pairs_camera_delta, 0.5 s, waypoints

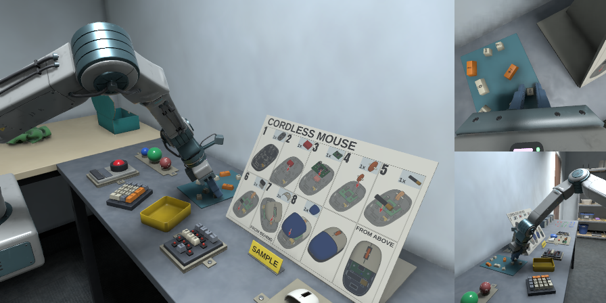R -31 119 978, 46 76 45, 27 36 -89, 22. Camera 505, -1 -93 -38

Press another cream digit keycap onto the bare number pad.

position x=+0 y=+0 z=+0 rotation rx=+0.0 ry=+0.5 rz=+0.2 grip=-7
